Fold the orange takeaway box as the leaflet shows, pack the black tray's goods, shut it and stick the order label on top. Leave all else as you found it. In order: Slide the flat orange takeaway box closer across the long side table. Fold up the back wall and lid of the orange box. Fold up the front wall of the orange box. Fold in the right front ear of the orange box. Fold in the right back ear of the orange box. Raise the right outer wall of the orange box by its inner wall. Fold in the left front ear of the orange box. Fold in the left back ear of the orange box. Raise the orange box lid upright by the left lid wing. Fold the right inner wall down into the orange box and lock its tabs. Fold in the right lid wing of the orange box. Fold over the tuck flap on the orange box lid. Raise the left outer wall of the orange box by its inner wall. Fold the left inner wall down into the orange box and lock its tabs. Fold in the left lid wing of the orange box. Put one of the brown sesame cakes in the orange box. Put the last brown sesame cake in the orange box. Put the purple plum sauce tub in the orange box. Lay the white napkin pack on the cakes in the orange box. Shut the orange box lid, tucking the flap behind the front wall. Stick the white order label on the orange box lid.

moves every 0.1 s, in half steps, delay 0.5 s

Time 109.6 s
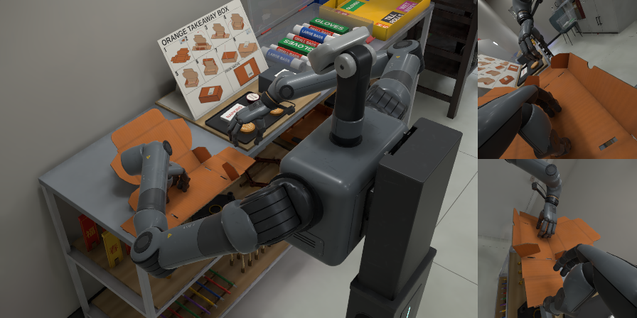C540 R503779607485598489403483482050t517513623i527580624m506580625r484580621e614705602 L449793564500600502437501422050t517487623i527421625m506420624r484420621e452740461

R512524504492462534500t500490500
R512522504492460537500
R510526503492464534500
R507534500493470530500 Li500496500
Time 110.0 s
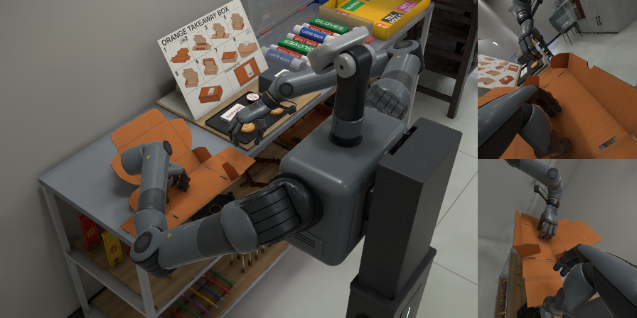C540 R503779607485598488404483480051t517513623i527580624m506580625r484581621e614705602 L449793564499600501437501422050t517486623i527420624m506420624r484420621e452740461

R500546497497480518500
R493556492
R483546482500498500500
R472526474 Lt499503501
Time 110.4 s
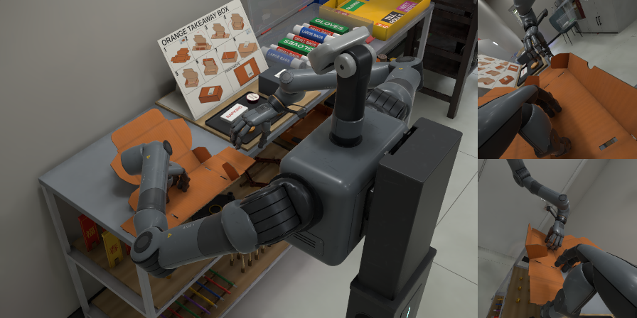C540 R505782607467591477418460459073t517502624i528592624m506592625r483592621e615719599 L449793564499600501437501422050t517487623i526421625m506420624r484420621e452740461

R471502473501498498500
R473482472
R477462480502498497500
R478446489504494495500e495464519
